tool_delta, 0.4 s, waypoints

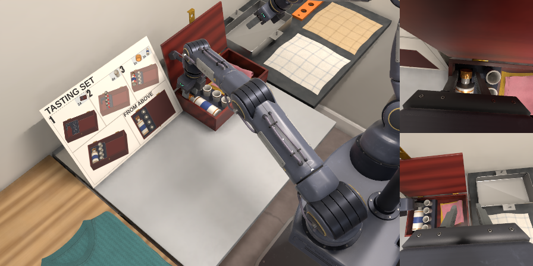R 195 904 1172, -44 82 37, 65 0 76, 45. L -28 1096 1005, -11 99 10, 64 0 77, 39. Base. Camera 1149, 1 80 61, 100 -1 0

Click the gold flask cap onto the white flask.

R513487500499501500500 L502500493500500500495 B500500500
